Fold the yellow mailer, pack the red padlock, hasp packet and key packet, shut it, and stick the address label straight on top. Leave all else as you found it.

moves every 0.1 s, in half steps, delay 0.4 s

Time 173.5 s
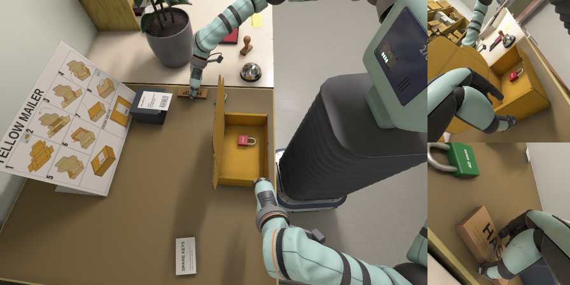C564 R464665388463593506485501401027t513511604i513564605m505537560e544600439 L519636280496598520518520404017t512481604i513440606m505463562e588623231

R508400502e500440518
R526402501499500496500m500500498e507440526
R549416502498500491500e515444534
R575450501497500485500e524454540
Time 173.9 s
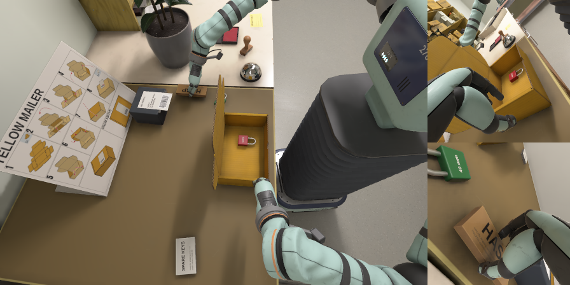C564 R464659388463593506485501401027t513511605i513564605m505537556e544596441 L519636280496598520518520404017t512481604i513440606m505463562e588623230

R596480501496498481500m500501499
R607494498497498483500
R608496492499498487500
R609498486
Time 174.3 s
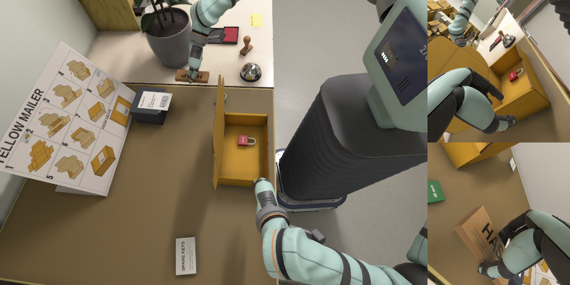C564 R470640389465594506485501401027t513511605i513564605m505537554e546583448 L519636280496598520518521404017t512481604i513440606m505463562e588623231

R608498480499498496500e529474526
R604498471e520472514
R597500457
R573498431499498496500
